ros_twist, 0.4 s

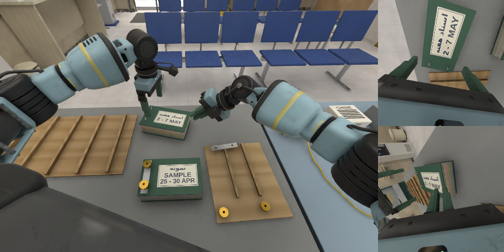R 601 133 94, -3 73 -68, 8 -68 -73, 9. L 588 293 124, 0 1 -100, -100 -8 0, 110. Base. Head 18 48. Camera 190 24 506, 64 20 -74, 31 -95 0

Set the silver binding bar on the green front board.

right_twist: {linear: {x: -0.012, y: -0.183, z: 0.054}, angular: {x: -0.47, y: -0.65, z: 0.54}}
right_gripper: {position: 0.000}
left_twist: {linear: {x: 0.000, y: 0.000, z: 0.000}, angular: {x: 0.00, y: 0.00, z: 0.00}}
left_gripper: {position: 0.110}
cmd_vel: {linear: {x: 0.000, y: 0.000}, angular: {z: 0.000}}
head: {pan: 0.00, tilt: 0.00}
